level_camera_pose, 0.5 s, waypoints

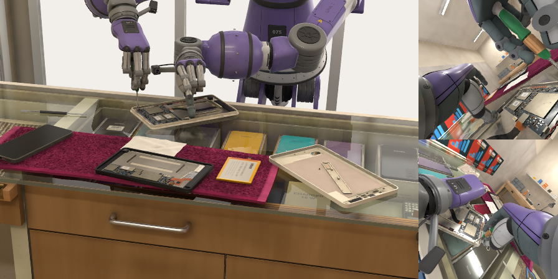R -150 473 1424, -3 99 -14, 37 -12 -92, 13, tips 15 33 124, 24 61 125, 6 61 125, -10 40 65. L -32 493 1347, 13 64 -75, 2 76 65, 46, tips 11 -6 122, 15 -90 124, 6 -44 74, -10 -40 66. Camera 538, 1 39 92, 100 -2 0
R462618606497599486537488408013t500500500i500500500m500500500r500500500 L492623587513564425502576565046t500500500i500500500m500500500r500500500

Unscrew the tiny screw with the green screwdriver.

R463619606487599493446487417013 L492623587513564425502576565045t501500500
